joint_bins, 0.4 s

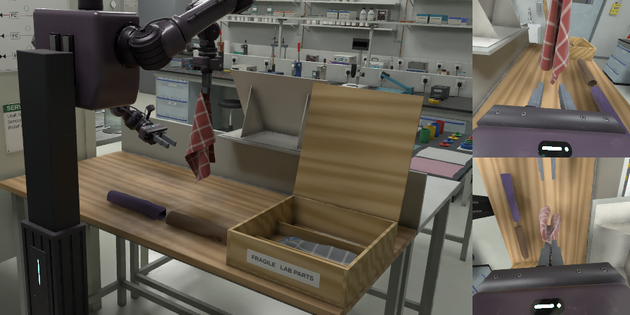R joints 125 26 -114 101 -77 29 72, 476 -102 1271, 0 0 -100, 100 0 0, 2. L joints 64 48 -110 82 -1 47 49, 477 74 1039, 0 -95 -31, -100 0 0, 30. Torso joints 942. Base. Camera -943 -1225 1544, 79 55 -28, 58 -82 4

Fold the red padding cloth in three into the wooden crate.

114 128 146 122 111 118 116 0 126 130 129 131 130 124 129 70 128 128 128 128
